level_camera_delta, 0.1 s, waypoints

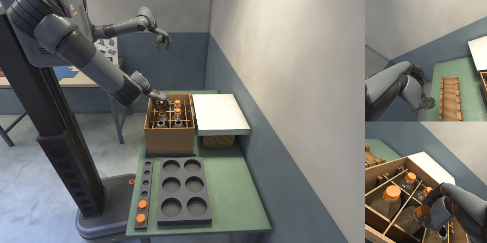R -117 622 929, 3 100 -1, 100 -3 5, 28, tips 17 24 124, 25 68 125, 6 68 125, -14 43 56. L -117 379 1253, 1 100 0, -79 1 -61, 44, tips 17 -16 124, 26 -77 124, 6 -77 125, -13 -40 66. Base. Camera 832, 1 61 79, 100 -1 0

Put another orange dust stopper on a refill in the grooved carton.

R501514500500500500486t502516496i499491498m500492497r500499500 L500500500500501500501t500500500i500500500m500499500r500500500 B500500501
